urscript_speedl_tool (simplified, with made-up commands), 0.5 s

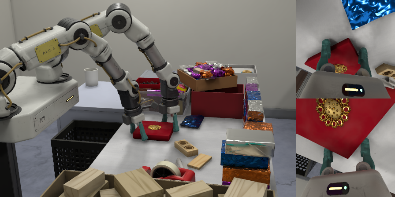R -50 588 1349, 17 98 10, 53 0 -85, 72. L 74 588 1423, 0 100 0, 52 0 -85, 72. Camera 605, -1 31 95, 100 2 0

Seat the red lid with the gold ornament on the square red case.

right: speedl(in_tool([-0.021, 0.002, -0.016, 0.00, 0.01, 0.00]), a=5)
right: rq_move(0)
left: speedl(in_tool([0.011, 0.001, -0.016, 0.00, 0.00, 0.00]), a=5)
left: rq_move(0)
